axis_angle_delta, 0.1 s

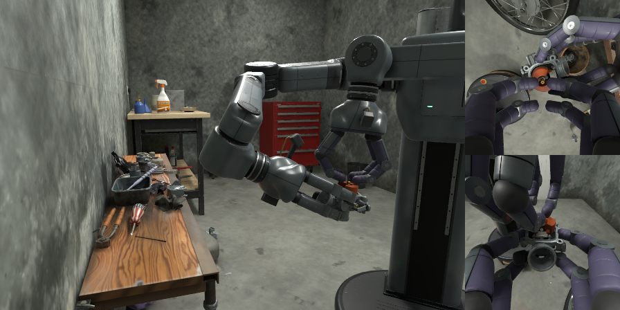R 527 -233 120, -55 71 -44, 77 64 8, 53, tips 22 -36 176, 22 36 175, -22 11 174, -22 -16 174. L 489 -221 155, 9 -9 -99, 29 -95 11, 12, tips 22 16 156, 22 -16 156, -22 -15 156, -22 15 155. Camera 1171 -130 337, -86 -47 -18, -48 88 0

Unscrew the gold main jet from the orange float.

right position: 0.0 0.0 0.1; rotation: 0.90 0.41 -0.16 0.1; gripper: 3.8; thumb: -0.1 2.5 -0.8; index: 0.3 -3.2 -1.2; middle: 0.3 -1.3 -0.5; ring: 0.1 0.8 -0.2
left position: -0.1 0.2 0.0; rotation: 0.11 -0.08 -0.99 7.1; gripper: 0.2; thumb: 0.0 -0.6 0.0; index: 0.0 0.5 0.0; middle: 0.0 0.5 0.0; ring: 0.0 -0.4 0.0
